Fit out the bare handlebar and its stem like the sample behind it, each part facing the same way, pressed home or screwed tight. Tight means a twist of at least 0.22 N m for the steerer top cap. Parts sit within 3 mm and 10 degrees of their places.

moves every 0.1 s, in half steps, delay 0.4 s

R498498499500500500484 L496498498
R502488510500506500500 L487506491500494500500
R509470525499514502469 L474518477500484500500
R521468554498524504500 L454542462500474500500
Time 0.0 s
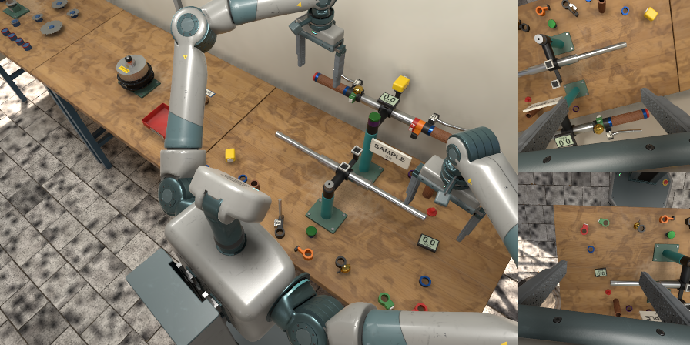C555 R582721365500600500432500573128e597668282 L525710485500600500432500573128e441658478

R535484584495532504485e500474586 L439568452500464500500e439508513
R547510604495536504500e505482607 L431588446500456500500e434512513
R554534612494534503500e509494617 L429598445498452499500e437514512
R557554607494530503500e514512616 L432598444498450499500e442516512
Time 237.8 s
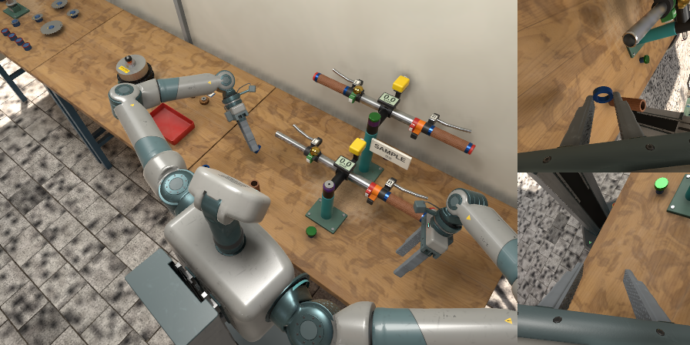C555 R572778361453586482531536588071e610694292 L470790480536570438519429432033e371725486

L520478517513524462500
L520478517514524460500
L521478516516524461500
L521478516516522461500
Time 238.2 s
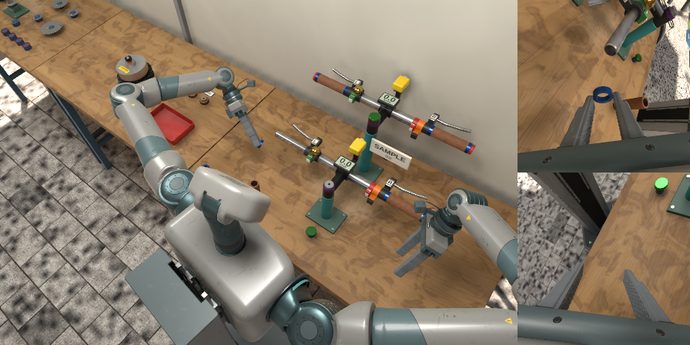C555 R571778361453586482531536588071e610694292 L474786483541565437492433426033e372724486

L522476514516522461500
L525478513516522461500
L524478510517520464500
L522482509515518467500
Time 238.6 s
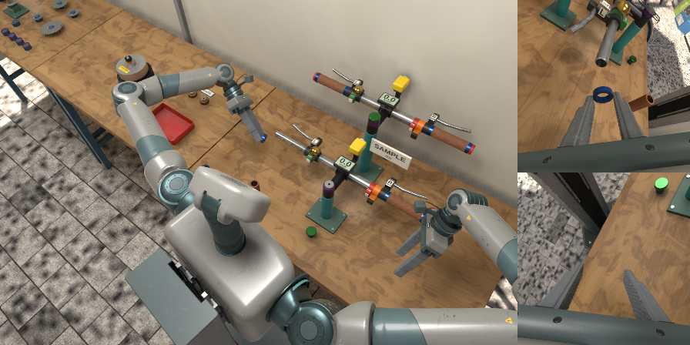C555 R572778361453586482531536588071e610694292 L477783487547561436467445423033e374724487

L520484506512514472500
L513488500508510480500
L511492497507506486500
L506494497505504491500
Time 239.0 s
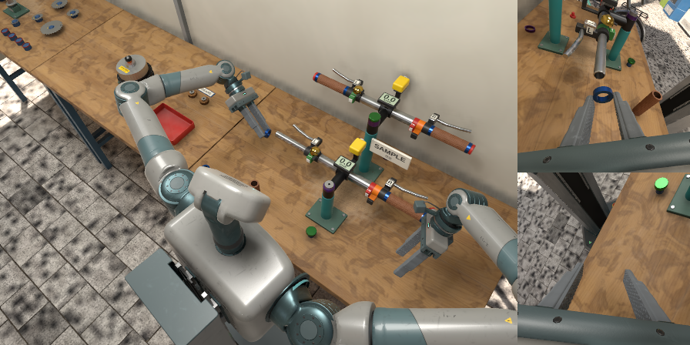C555 R572778361453586482531536588071e610694292 L481779489552556435447462424033e376725488

hold
hold
L499498497
hold
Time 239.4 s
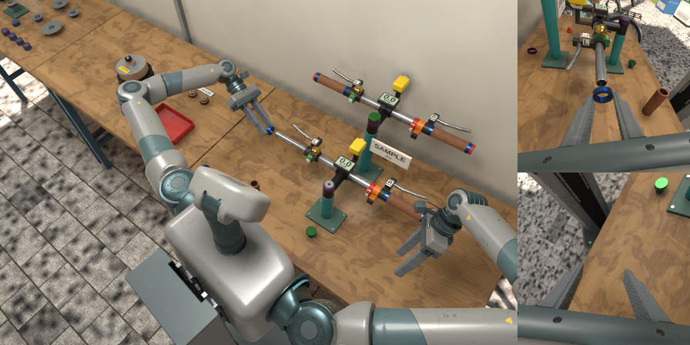C555 R572778361453586482531536588071e610694292 L484778490554553435438473426033e376725489

hold
L508498489
L515498481
L519498476
L517498480
L516498483
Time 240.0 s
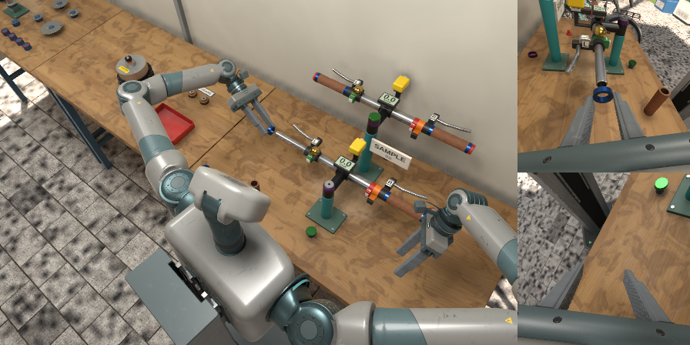C555 R572778361453586482531536588071e610694292 L484778490555553435438474426033e377725489

L512498486
L512498486
L510498485
hold
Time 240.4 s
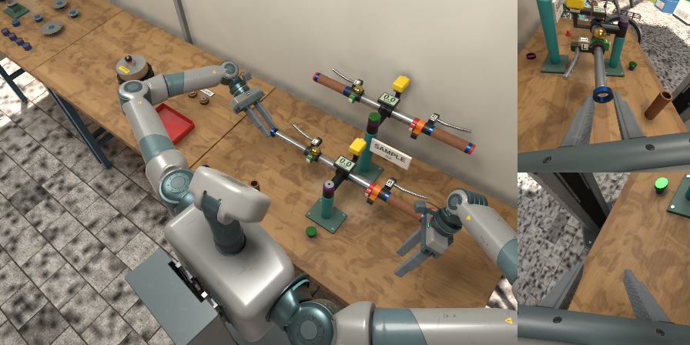C555 R572778361453586482531536588071e610694292 L487778487555553435438474426033e378726489

hold
hold
hold
L518498478e518494509
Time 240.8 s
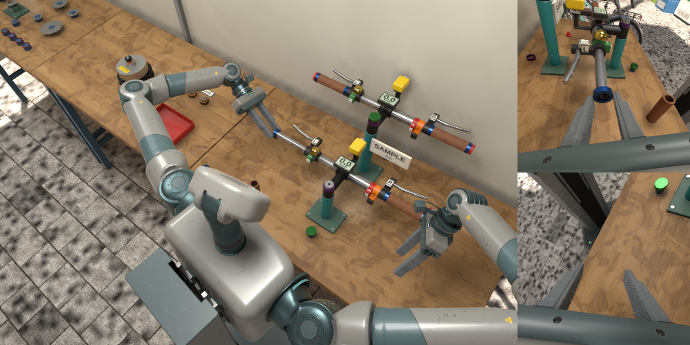C555 R571778361453586482531536588071e610694292 L489778485555553435438474426033e378726490

L541498460e528494515
L559498443e540494519
L570498435e545496521
L572498432
L571498433
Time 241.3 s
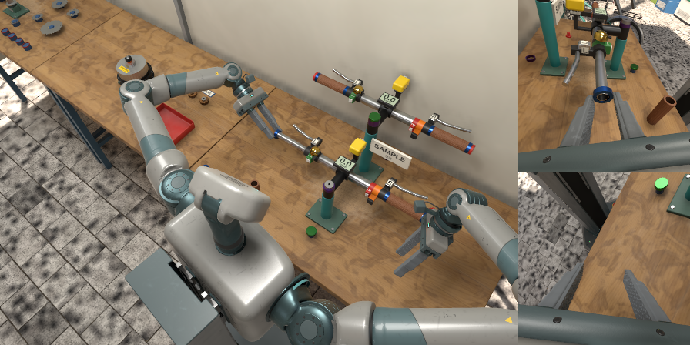C555 R571778361453586482531536588071e610694292 L491778484555553435438474426033e380725490

L562498442
L553498451
L541496460
L529496470
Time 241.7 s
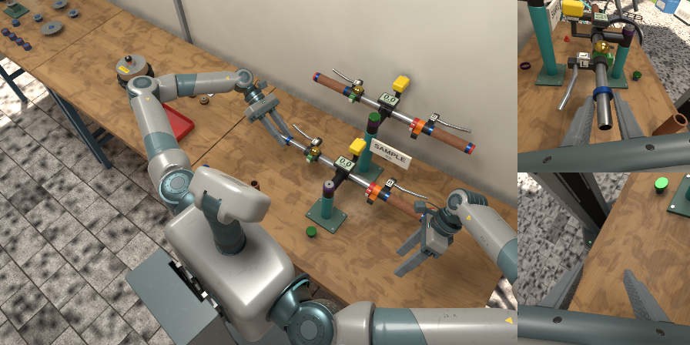C555 R572778361453586482531536588071e610694292 L503778474555553435438474426033e387724494

L516496482
hold
hold
hold
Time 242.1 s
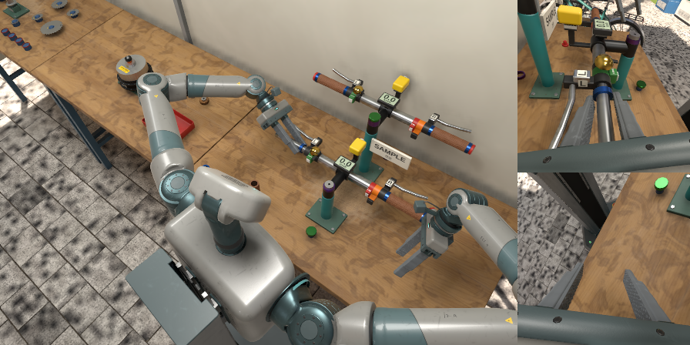C555 R572778361453586482531536588071e610694292 L512778466555553435438474426033e393724496

hold
L501496494
L499496497500500500510
L499496497500500500509
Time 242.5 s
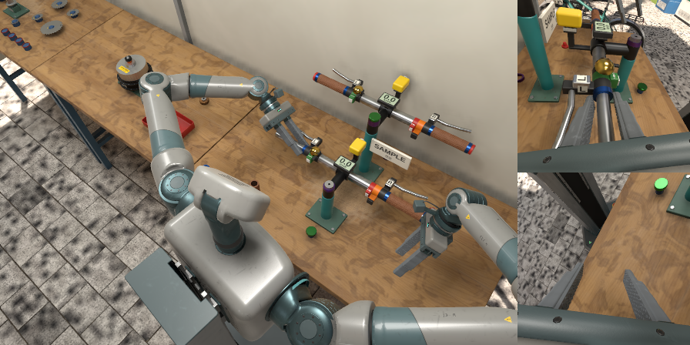C555 R571778361453586482531536588071e610694292 L513778465554553435438474426033e394724496

L498498499
hold
L495498502
L484486517
L470470532
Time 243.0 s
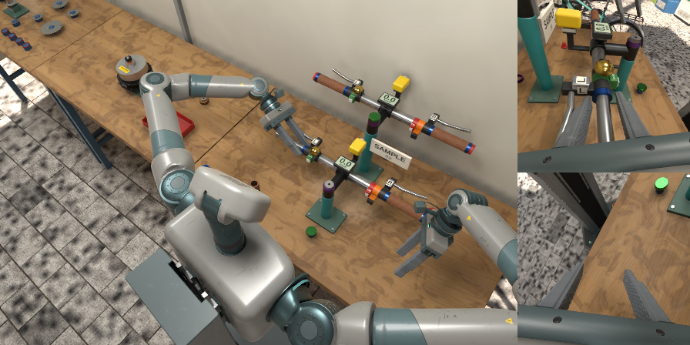C555 R572778360453586482531536588071e610694291 L513778465554553435437474427042e394724496

L459458544501502498500
L448452543504504500508e468484488
L430444522513512498500e459480483
L413440490520522497503e449474478
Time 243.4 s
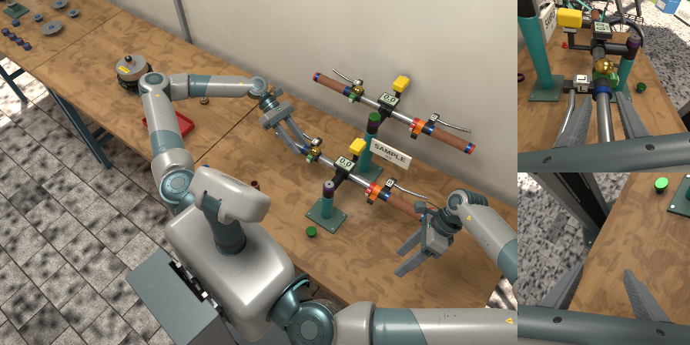C555 R572778361453586482531536588071e610694292 L511776468554553435438474426042e392724495

L395456454525532495500
L388478430527538496500
L387514418525540495500
L393542415523542494500
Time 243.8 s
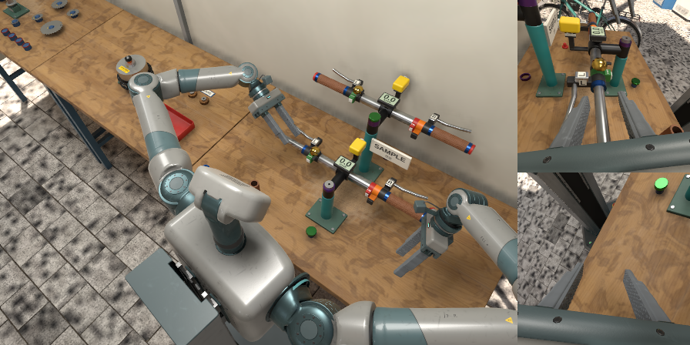C555 R572778361453586482531536588071e610694292 L500767472551556435433479429053e384721492

L404570420521542495500
L418586428519540494500
L436588442513534496500
L452582454509528496500
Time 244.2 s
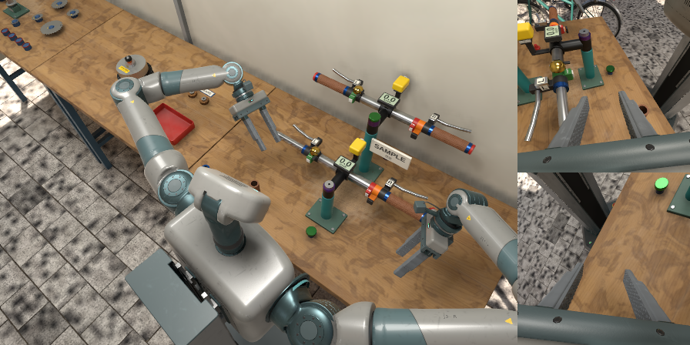C555 R571778360453586482531536588071e610694292 L481767460539565435418491443053e372722486

L469564468506520497500
L481548476505514498500
L490528485
hold
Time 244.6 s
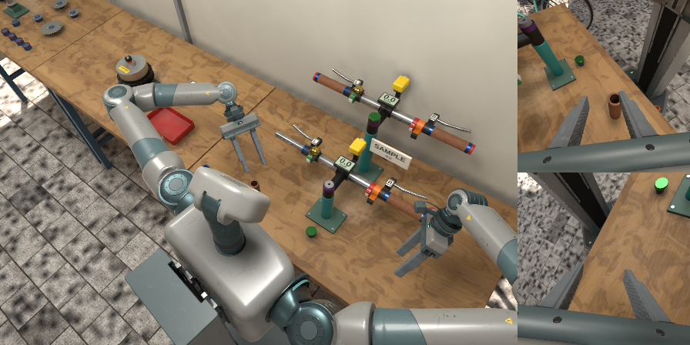C555 R572778360453586482531536588071e610694292 L469782449527570434408499461053e367724483

hold
hold
hold
L504520488
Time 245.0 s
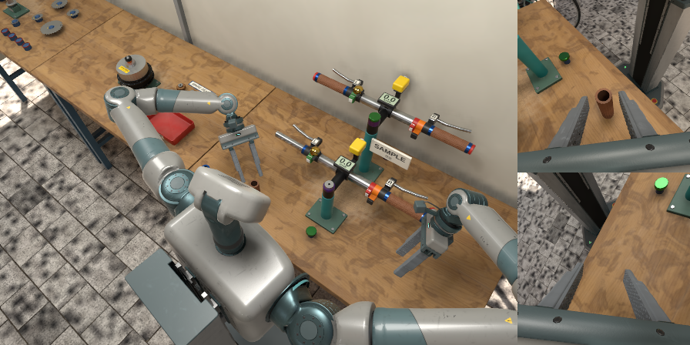C555 R572778361453586482531536588071e610694292 L467789447524571434406500466053e368725483

L507542479
L507554474
L507550479
L504538484
L502526488
L500514491500500500500
